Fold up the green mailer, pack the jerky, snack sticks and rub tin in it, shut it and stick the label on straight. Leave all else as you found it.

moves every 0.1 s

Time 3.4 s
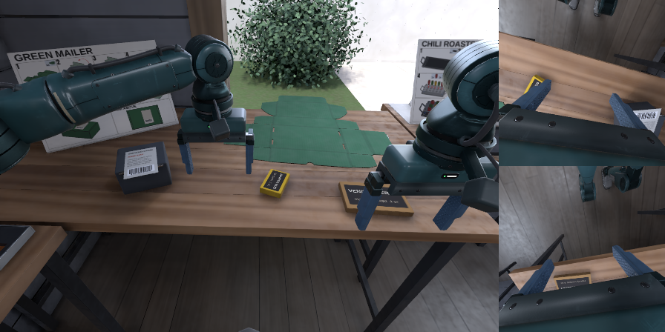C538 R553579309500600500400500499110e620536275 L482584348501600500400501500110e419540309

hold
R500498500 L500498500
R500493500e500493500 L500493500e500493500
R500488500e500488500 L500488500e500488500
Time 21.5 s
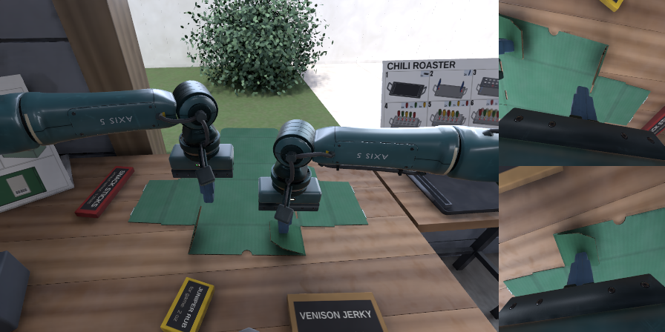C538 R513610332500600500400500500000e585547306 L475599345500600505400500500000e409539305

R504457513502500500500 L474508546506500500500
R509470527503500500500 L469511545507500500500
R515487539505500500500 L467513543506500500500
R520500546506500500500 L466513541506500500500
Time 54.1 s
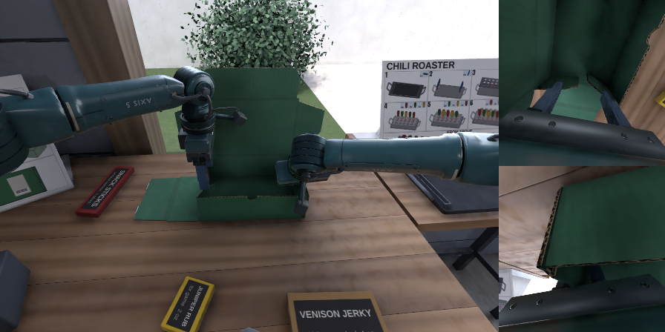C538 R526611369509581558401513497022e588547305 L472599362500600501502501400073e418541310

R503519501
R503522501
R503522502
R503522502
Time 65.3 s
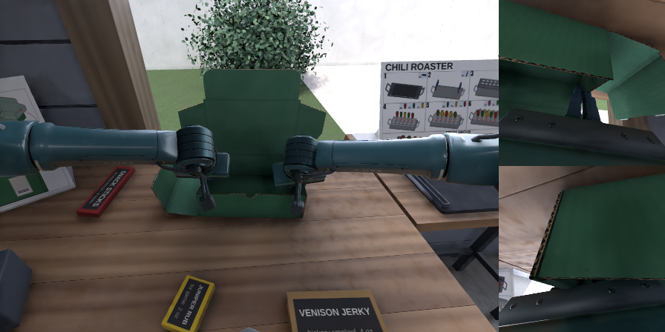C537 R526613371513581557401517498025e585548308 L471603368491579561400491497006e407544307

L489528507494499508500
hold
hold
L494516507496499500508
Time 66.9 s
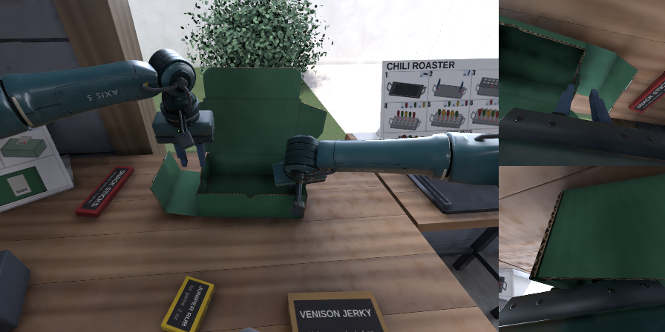C538 R526613370513582556401517498025e585548307 L465589362500599517400501498029e408537305

L459501507493503489479
L448501508491503486500
L451503508491504486484
L457509508492504485500
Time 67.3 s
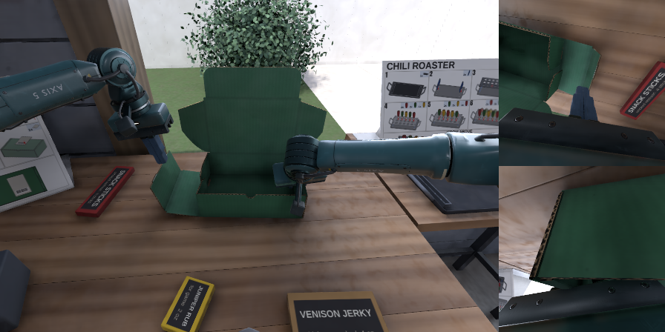C538 R526613370513582556401517498025e585548307 L444589365521598504402521502000e396541299

L464518506493503483500
L482531504496501482500e489522492
L500541502498500483500e494525495
L512541501499500488500
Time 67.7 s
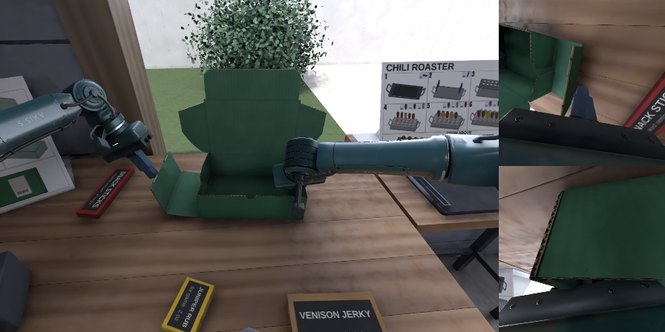C538 R526614370513582556401517498025e585549307 L439601366542591499409542502000e392551296

L515535501500500493500
L517530502501500496500
L516528501500500497500
L513518501
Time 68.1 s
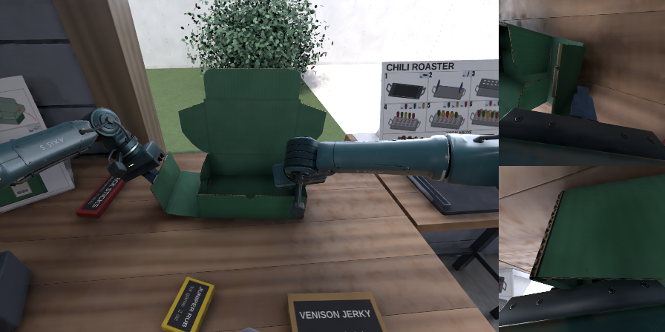C538 R526614370513582556401517498025e585548307 L445614366550587499413550502000e393559296

L508506501500500499500
L507495501500500498500
L509488501500500496500
L514484501499500495500
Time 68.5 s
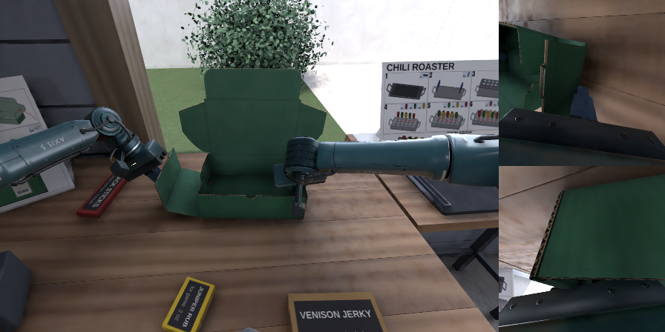C538 R526614370513582556401517498025e586548307 L448612366553585499415553502000e394559296

L517484501499500495512
L519487501500501494500
L518490501500500493524
L518492501501499492500
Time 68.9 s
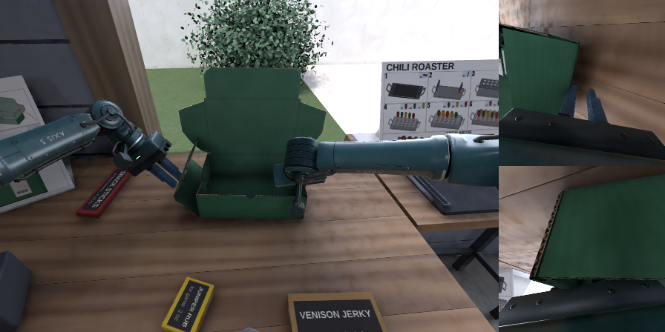C538 R526614370512582556401517497025e586548307 L454606366560580499420560502025e394559297

L518494501502498492518
L517497501503497492500
L514497501504497493505
L509494501503497494500
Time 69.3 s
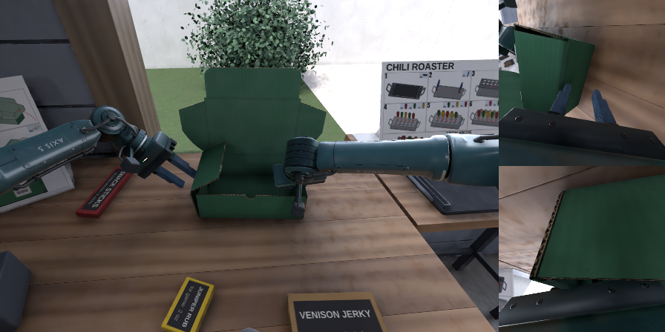C538 R526614370512582556401517497025e586548307 L460604366568573506426568502040e392561295

L505490501503497495506
L506488501504496498500
L509489501505495503508
L514493501506495509500e498483502
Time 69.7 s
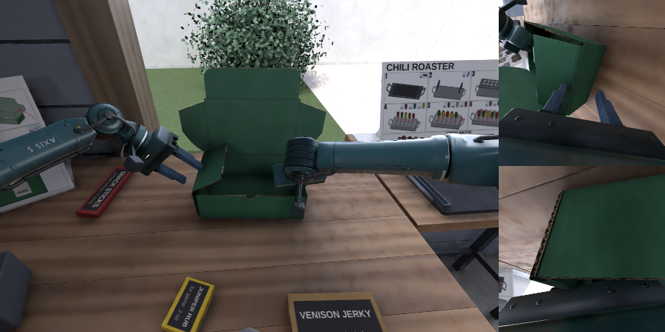C538 R526614370512582556401517497025e586548307 L464599366567573515426567502053e389560293

L516498501507495514500
L517500501507495517500
L516501501507495517500
L510501502505497511500
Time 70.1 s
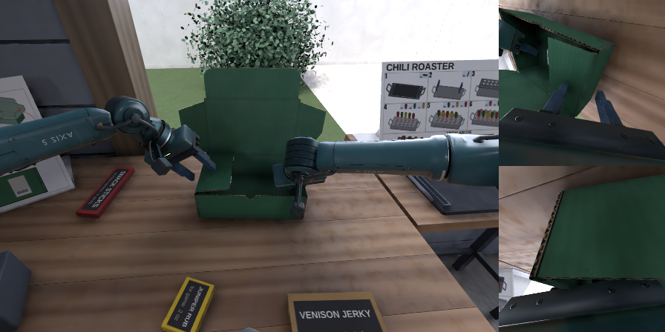C538 R526614370512582556401517498025e585548307 L470598366547584528412548502053e392551296

L503502502502499504503
hold
hold
hold
hold
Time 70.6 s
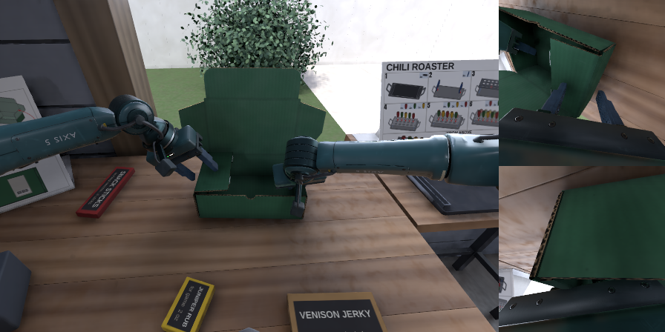C538 R526614370513582556401517498025e585548307 L470598366546584529412547502056e392550297

L507502502503498505500
L513504504507496511494
L512508505510495518500
L505514506513495524486
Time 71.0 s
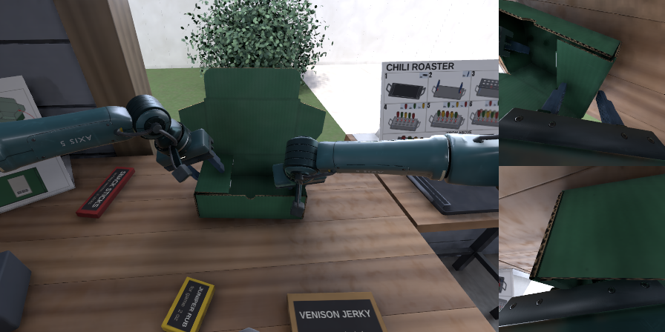C538 R526614370513582556401517498025e585548307 L474600366532587538406533502056e397547300

L500519509514497525500
L497521512514498523474
L494521512510499514500
L494521510506500505490
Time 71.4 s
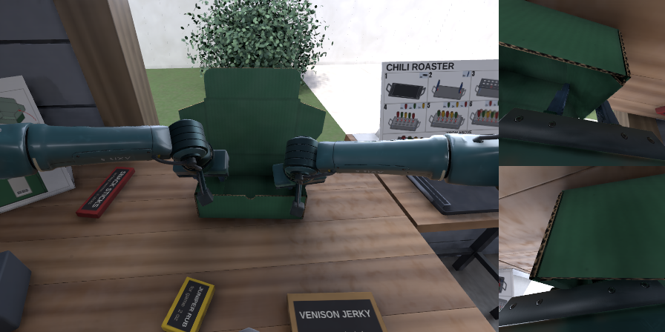C538 R526614370513582556401517498025e585548307 L473607370503583555400503501041e406546305

L494515507503500504490
L493507505501500508467
L493501503500500511500
L493500502500500511500
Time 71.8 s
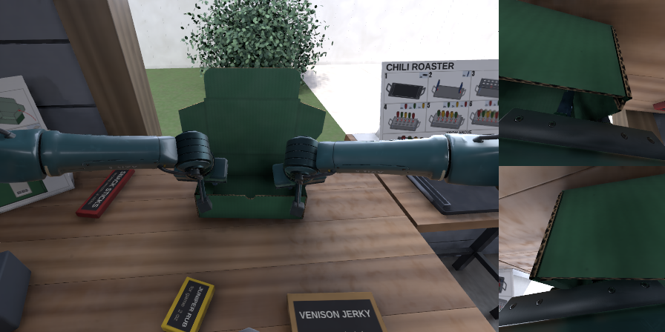C538 R526614370513582556401517498025e585548307 L470610371497582558400495502026e408546306

L496500502500500507500
hold
L501503502500499503500
hold
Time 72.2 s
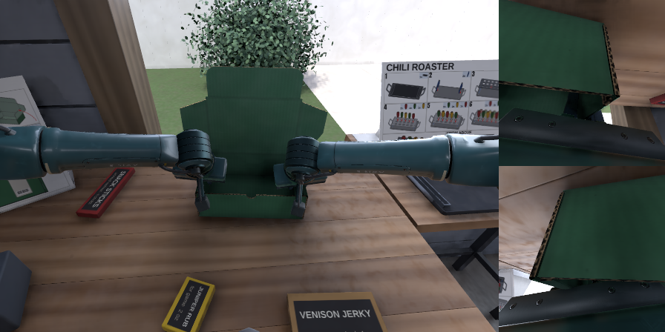C538 R527614370512582556401517498025e586548307 L469609372493581558401490502013e408545306

hold
L500504504500500504506
L499505506500501504500
L497508506500501504500
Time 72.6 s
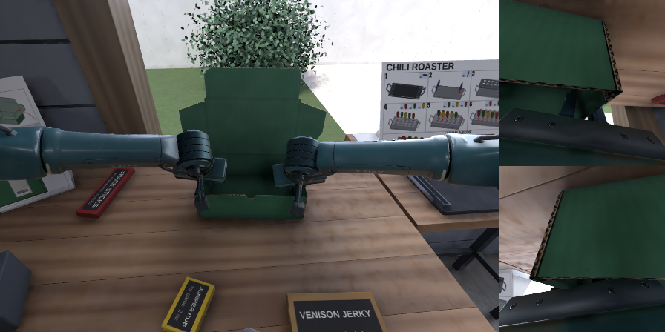C538 R526614370512582556401517498025e585548307 L469610372493581558401488504019e409546306

L497511503
L496516502
L496520501
L496523501
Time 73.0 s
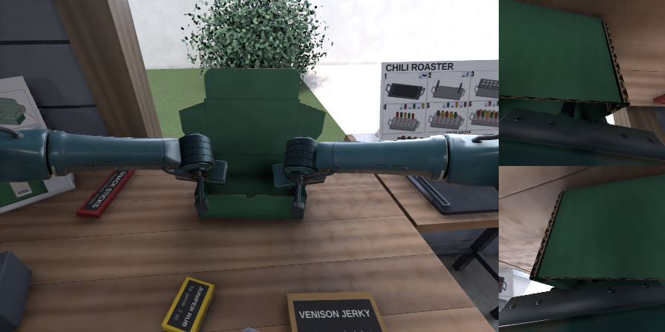C538 R526614370513582556401517498025e585549307 L468612373492581558401487504019e409547307

L497524501
L496524501
hold
L496523502
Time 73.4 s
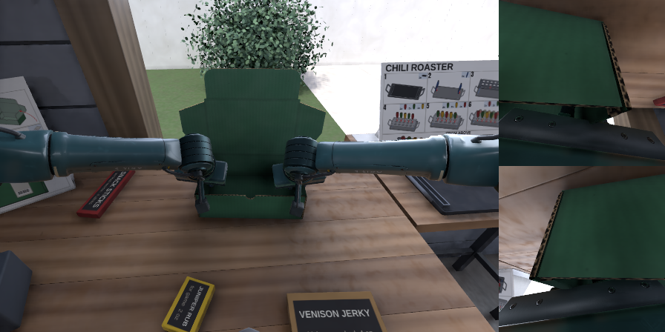C537 R526614370513582556401517498025e585549308 L468613373492582557401487504019e409547307

hold
hold
L497513501502499501500
L497506499502498501497
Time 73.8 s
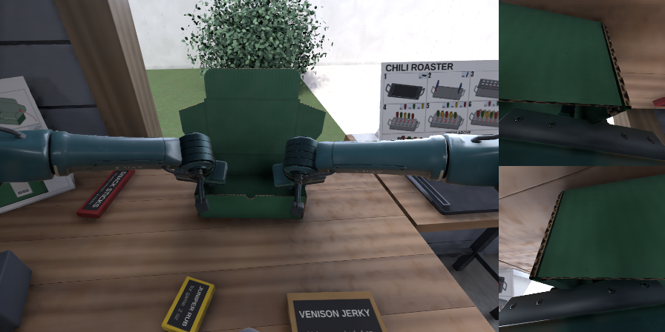C537 R526614370513582556401517498025e585549307 L468613373492583556401487504020e410547307

L497503499
hold
L498510501
L498517501502500501500
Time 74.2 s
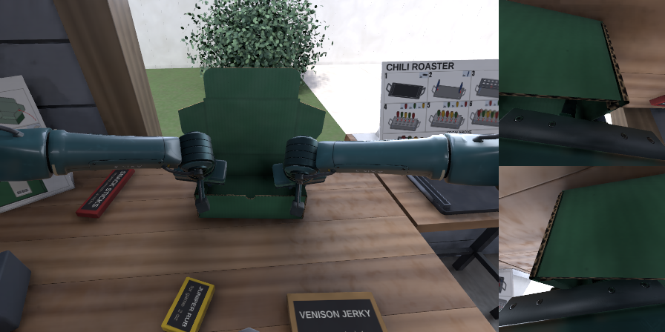C538 R526614370512582556401517497025e585548307 L468612372490582557401487502017e409547307

L498520500
L498522500
L498522500
L498522500
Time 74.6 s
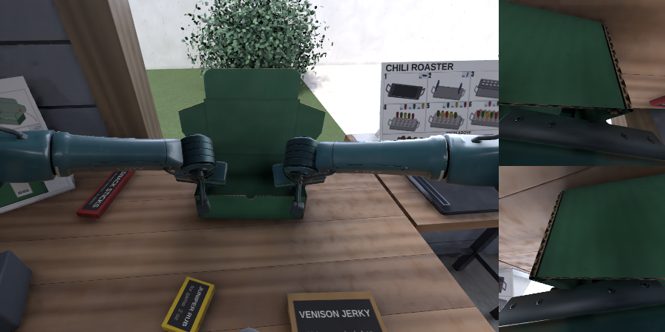C537 R526614370513582556401517498025e585549308 L468613373490582556401486502018e410547308

L498522501
hold
hold
L498521501
